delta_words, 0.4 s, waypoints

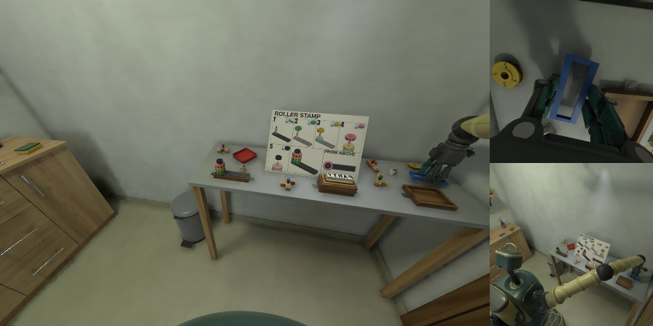R 831 477 565, 0 100 0, -38 0 -92, 50. Camera 1317, 0 58 81, 100 0 0

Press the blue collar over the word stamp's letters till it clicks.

R left 22 up 81 near 5 ccw 1 close 11
